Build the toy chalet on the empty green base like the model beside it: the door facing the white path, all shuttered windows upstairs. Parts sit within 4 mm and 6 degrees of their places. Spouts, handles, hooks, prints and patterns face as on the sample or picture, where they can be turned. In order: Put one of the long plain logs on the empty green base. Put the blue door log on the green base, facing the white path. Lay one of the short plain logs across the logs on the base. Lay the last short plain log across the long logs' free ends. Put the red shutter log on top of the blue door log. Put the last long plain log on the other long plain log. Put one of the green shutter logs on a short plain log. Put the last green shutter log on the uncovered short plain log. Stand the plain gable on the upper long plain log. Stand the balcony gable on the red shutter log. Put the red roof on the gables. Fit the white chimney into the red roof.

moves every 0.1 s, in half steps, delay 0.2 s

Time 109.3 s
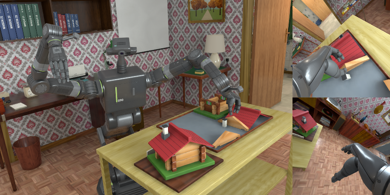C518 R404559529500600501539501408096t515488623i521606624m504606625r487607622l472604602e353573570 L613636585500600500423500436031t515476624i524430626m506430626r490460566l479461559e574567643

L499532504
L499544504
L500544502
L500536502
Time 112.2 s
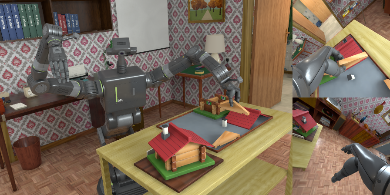C518 R404559528500600501539501408096t515488623i521606624m504606625r487607622l472604602e353573570 L613623586501600500421501439013t515468624i523440626m507440625r490459558l479459552e572562646

L501492543500540500500
L501498543500538500500r499499499
L499498543500538500500
L499498543500538500500
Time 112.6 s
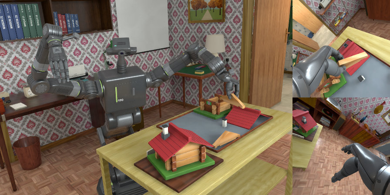C518 R404559529500600501539501408096t515488623i521606624m504606625r487607622l472604602e353573570 L613617593500600500409500458013t515468624i523440626m507440625r490458557l478458551e575560663

L498498545500538500500
L501498543500538500500
L499498543500538500500
L499498543502538500500
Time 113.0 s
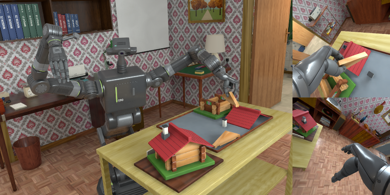C518 R404559529500600501539501408096t515488623i521606624m504606625r487607622l472604602e353573570 L614617603501600500401500488013t515468624i523440626m507440625r490458556l478458551e579566680

L499498543502538500500
L499498543500538500500
L499498543500540502500
L499498543500540500500
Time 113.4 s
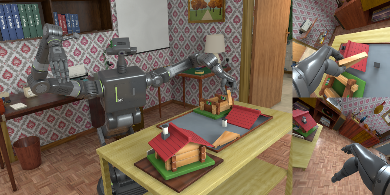C518 R404559529500600501539501408096t515488623i521606624m504606625r487607622l472604602e353573570 L614617612500600500401500516013t515468624i523440626m507440625r490458556l478458551e581580694

L499498541500540500500e501640494
L499500541502538500500
L500498545502538500500
L498498545502538500500
